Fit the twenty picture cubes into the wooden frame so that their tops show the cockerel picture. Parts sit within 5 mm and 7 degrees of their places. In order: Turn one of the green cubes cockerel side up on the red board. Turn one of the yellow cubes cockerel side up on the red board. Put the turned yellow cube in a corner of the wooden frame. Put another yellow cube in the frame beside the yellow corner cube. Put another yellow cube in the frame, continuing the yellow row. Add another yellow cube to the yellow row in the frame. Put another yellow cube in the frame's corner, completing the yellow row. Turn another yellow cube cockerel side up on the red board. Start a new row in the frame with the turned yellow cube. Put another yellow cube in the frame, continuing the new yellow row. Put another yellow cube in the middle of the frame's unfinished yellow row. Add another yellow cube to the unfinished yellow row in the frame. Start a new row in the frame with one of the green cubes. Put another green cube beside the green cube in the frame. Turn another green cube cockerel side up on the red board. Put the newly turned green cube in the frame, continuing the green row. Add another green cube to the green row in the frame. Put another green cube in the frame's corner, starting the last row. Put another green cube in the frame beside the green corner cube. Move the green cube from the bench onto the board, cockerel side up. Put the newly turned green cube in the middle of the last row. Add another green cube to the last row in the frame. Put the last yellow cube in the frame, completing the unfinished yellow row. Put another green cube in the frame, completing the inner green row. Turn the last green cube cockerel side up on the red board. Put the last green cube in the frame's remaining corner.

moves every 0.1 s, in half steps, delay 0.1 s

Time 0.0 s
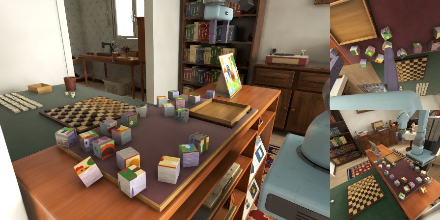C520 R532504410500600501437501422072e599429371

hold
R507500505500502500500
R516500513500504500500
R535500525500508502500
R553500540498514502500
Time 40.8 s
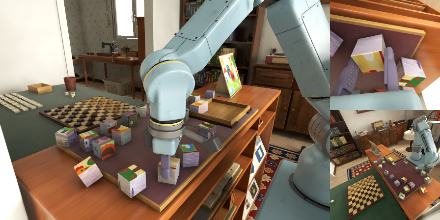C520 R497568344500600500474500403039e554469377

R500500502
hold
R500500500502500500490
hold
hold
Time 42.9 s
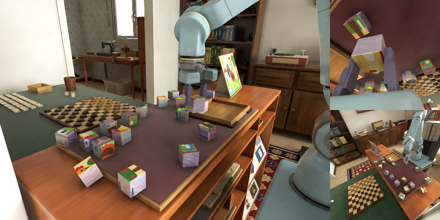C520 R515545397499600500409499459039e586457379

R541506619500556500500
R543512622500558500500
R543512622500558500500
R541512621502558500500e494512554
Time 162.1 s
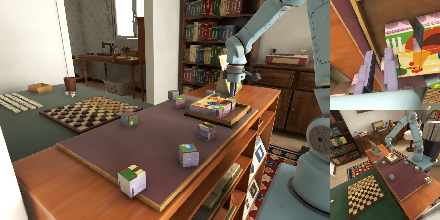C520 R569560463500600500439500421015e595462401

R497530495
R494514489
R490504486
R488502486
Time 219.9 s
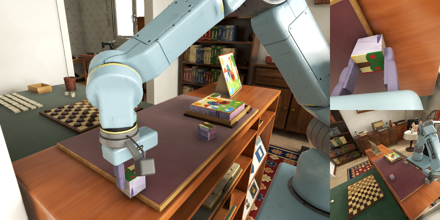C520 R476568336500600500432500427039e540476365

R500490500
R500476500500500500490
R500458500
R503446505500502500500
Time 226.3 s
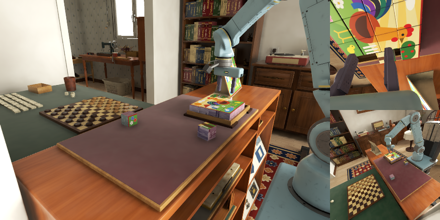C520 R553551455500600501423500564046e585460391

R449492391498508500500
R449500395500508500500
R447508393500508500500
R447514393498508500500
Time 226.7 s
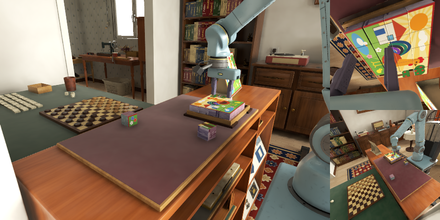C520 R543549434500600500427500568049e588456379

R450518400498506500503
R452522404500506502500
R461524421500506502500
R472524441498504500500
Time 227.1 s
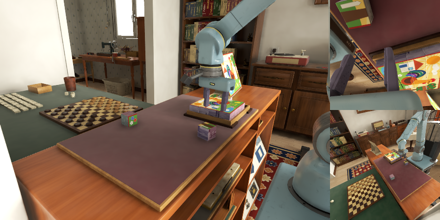C520 R530554409500600501431500573052e587456373

R485520465498502500500
R492516485
hold
R500502500500500500500
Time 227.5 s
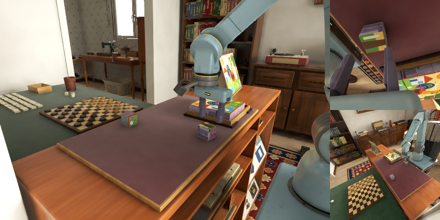C520 R526558400500600500433500574052e584456373

hold
hold
R498508502
R495518503
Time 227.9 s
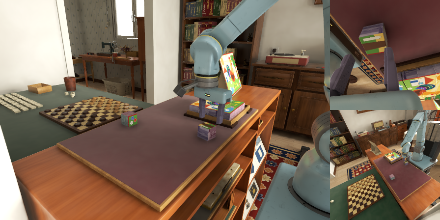C520 R526558400500600500433500574052e584456373

R495532503
R496540501
R498536502
R500524500500500500480
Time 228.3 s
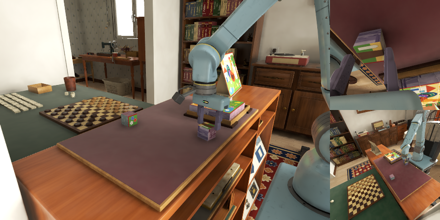C520 R525565401500600500433500574052e579458375

R502512498
hold
hold
R500500500
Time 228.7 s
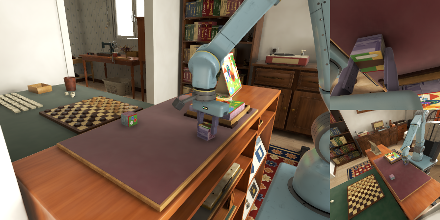C520 R526568400500600500433500574039e577458376

hold
hold
R500500498500500500490
hold
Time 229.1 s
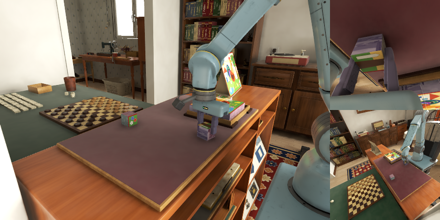C520 R526568400500600500433500574039e577458376

R500500500
hold
hold
R500490500
R500480500
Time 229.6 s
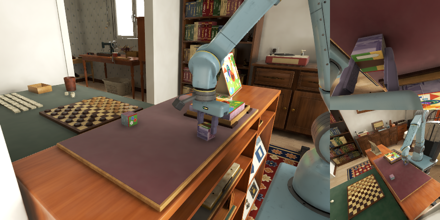C520 R526568400500600500433500574039e577458376

R500464500
R500452500
R500448500
R505450507
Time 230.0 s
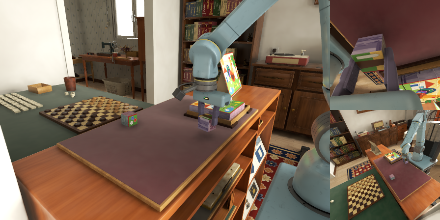C520 R526559400500600500433500574039e582457374

R530460541500496500500
R559470580500492500500
R576476602500492500500
R579478605500492500500
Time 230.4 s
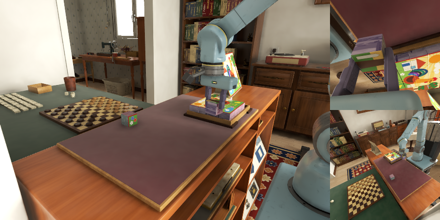C520 R535551412500600500430500572039e590455372

R579484605500492500500
R578490603502492500500
R574500600502492498500
R571506595500492498500
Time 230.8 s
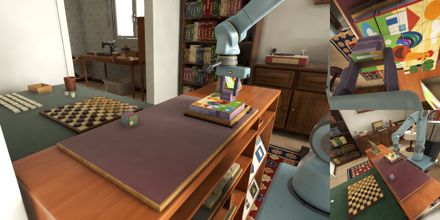C520 R552547435499600500426500567039e592455375

R569510593500492500500
R566514589502492500500
R554518573502494500500
R542518557500496498500
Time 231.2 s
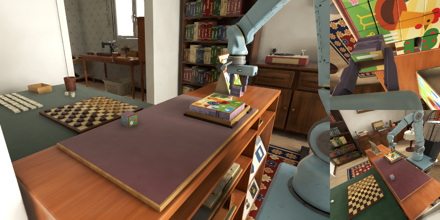C520 R567550454500600500422500563039e590458386

R525516534
R511514518500498500500
hold
R502502502
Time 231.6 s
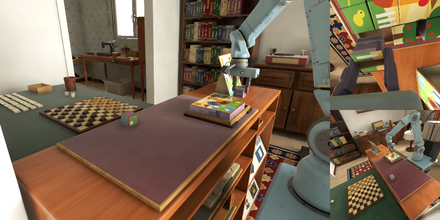C520 R571553461500600500421500561039e588460393

hold
hold
R500504500e508500503
R498510500
R500518498
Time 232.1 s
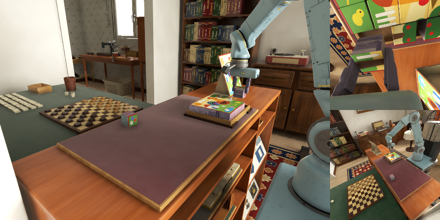C520 R571553461500600500421500561039e589460394

R498524498
R498526498
R496528497
R498528498
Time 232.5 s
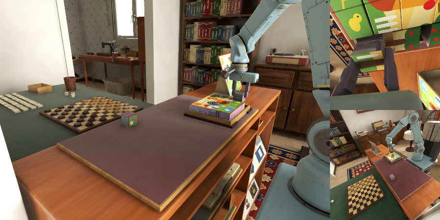C520 R571558461500600500421500561039e588461396

R500530500
R497526504
R493520505
R489508508
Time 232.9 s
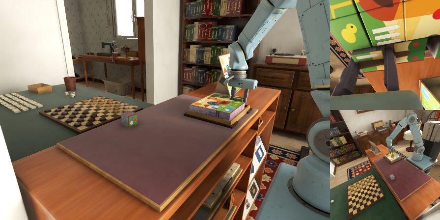C520 R571564461500600500421500561039e586462399

R486502512
R488502510
R493502507
hold
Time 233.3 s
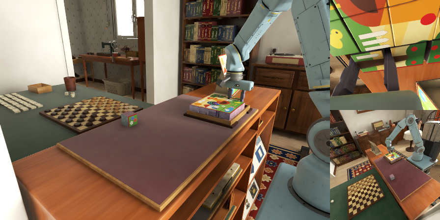C520 R568566463500600500421500561039e584464402

hold
hold
R502500498500500500510
R502500498500500500507
hold
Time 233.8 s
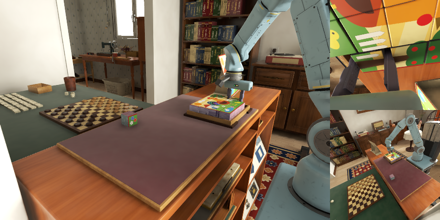C520 R568566463500600500421500561040e584464402

hold
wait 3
R498496502
R498488502
R500478498500500500496
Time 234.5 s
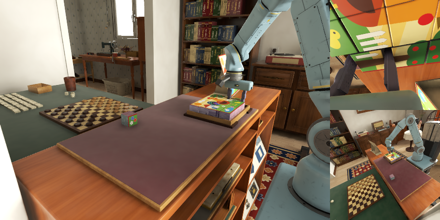C520 R568566463500600500421500561046e584464402

R507466495
R514462490500500500482
R530472478
R541490468500500500480
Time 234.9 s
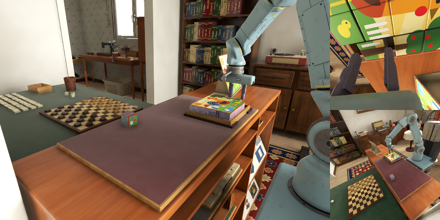C520 R569559462500600500421500561035e587461397

R543506466
R535518471
R520532485
R507540495
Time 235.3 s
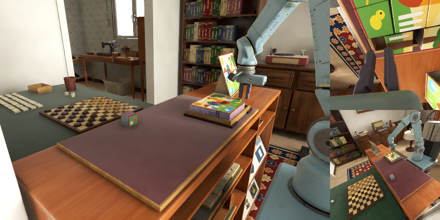C520 R577559456500600500421500561015e591459392

R495530503
R489514508
R484504510
R486502510
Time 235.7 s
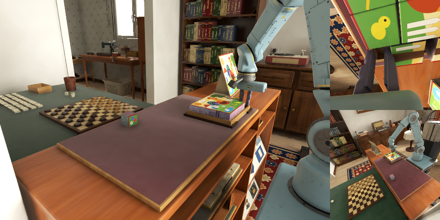C520 R578566456500600500421500561015e589460396

R491500509
R495500505
hold
hold
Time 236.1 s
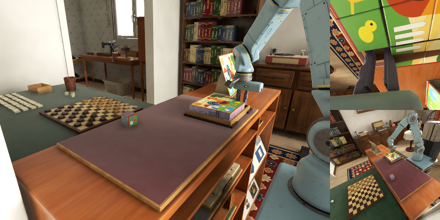C520 R576566457500600500421500561015e588461397

R502500498
R505496497
R505488497
R502480498
R500464500
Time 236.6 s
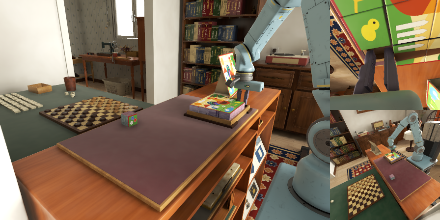C520 R576565457500600500421500561015e589461396

R494452497502498498503
R472452486505488497500
R441462473509476493507
R413474461513464492500
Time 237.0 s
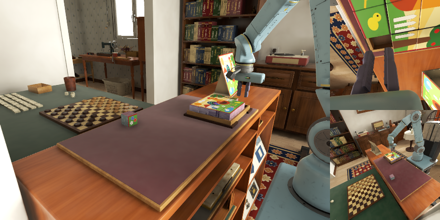C520 R574556456501600502418500558018e591458390

R394486450518456490504
R385492446519452493500
R385492446521450495505
R384492448521452495500
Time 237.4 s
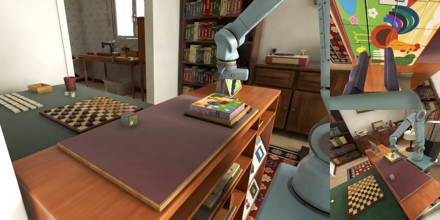C520 R555552447505599513406500534026e588457381

R384494448521452497504
R386500449520454501500
R386504449522454503505
R382510448521452505500
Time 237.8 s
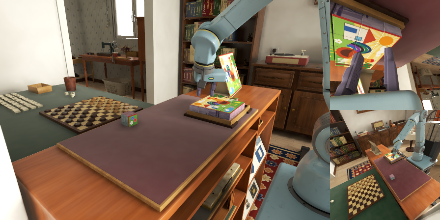C520 R526551434498595531400500494036e582457378

R382514448519452505504
R382518448519454507500
R383520446519454511504
R382518448518454513500
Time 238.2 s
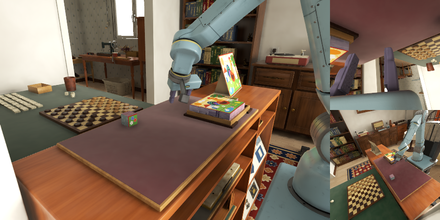C520 R500553422481589542409501459045e572460377

R388518451516456513503
R407522458513464510500
R428526467511472510500e453522491
R460522484505484507500
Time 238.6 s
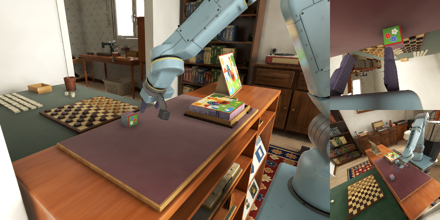C520 R476558411461581543427500432052e559465374

R483516493501492504500
R496508501
hold
hold
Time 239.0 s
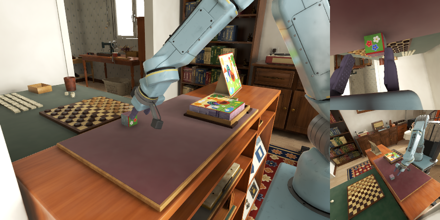C520 R471561408454579541433500426052e554467373

hold
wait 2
R495502503
R491506509
R483512518
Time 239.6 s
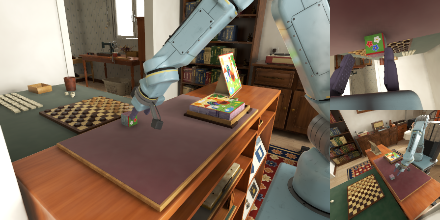C520 R470562409454579541433500426052e554468373

R476514523
R472516526
R472516526
R479512519
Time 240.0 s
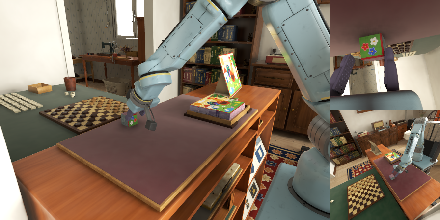C520 R465565413454579541433500426052e549471376

R486506512500500500480
R495502507
R501502504
hold
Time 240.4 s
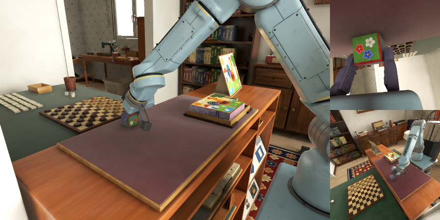C520 R462567417455579541433500426040e546473379

hold
R500500500
R500500500500500500490
hold
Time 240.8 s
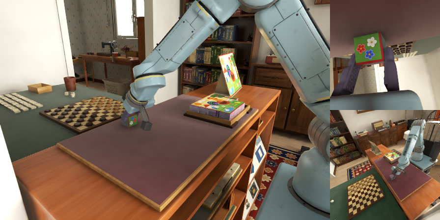C520 R463567417454579541433500426039e546473379

R500492500
R500480500
R500462500
R502450502500502498500
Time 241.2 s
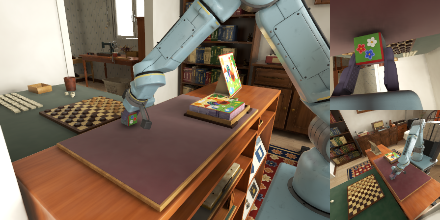C520 R462565417454579541433500426039e547473379

R511450506493512491500
R525458512482524483500
R540476516467538475500
R550490518456548469500
